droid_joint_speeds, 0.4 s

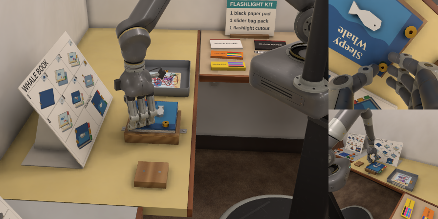R joints -34 43 31 107 -46 45 -97, 339 448 78, 1 0 -100, -99 16 0, 16, tips 0 -21 175, 30 18 177, 0 18 177, -30 18 177. Torso joints 757. Base. Camera -636 1039 804, 69 -50 -52, -59 -81 -1

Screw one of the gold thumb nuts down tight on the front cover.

[-0.33, -0.09, -0.41, -0.01, 0.48, -0.13, 1.83, 0.99, 0.000, 0.000, 0.000, 0.000, -0.003, 0.000, 0.000, 0.000, 0.000, 0.000, -0.003, 0.000, 0.000, 0.000, 0.000, 0.000]
